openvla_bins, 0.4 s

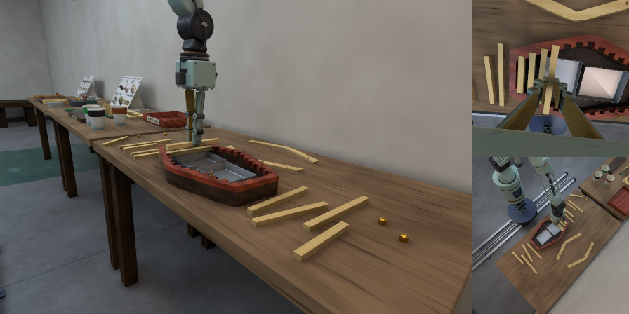R -138 -69 910, -5 95 30, 61 26 -75, 17. Camera 307, 4 -96 -29

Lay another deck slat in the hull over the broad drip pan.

129 135 130 128 128 128 0
